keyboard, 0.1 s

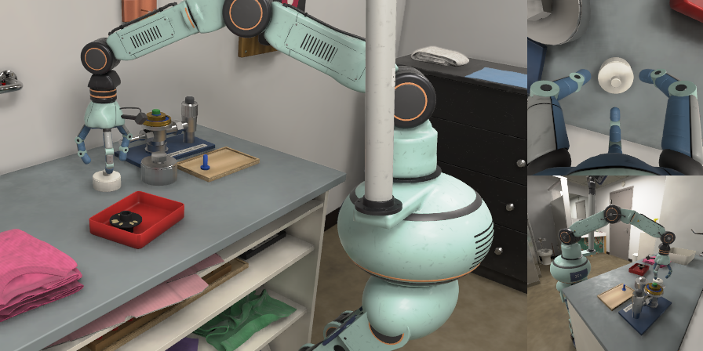R -342 539 1302, 0 100 -1, -62 -1 -78, 78, tips 0 -47 147, 41 23 146, -41 24 146. Base. Camera 607, 3 39 92, 100 -7 0

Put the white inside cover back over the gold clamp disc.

> f3
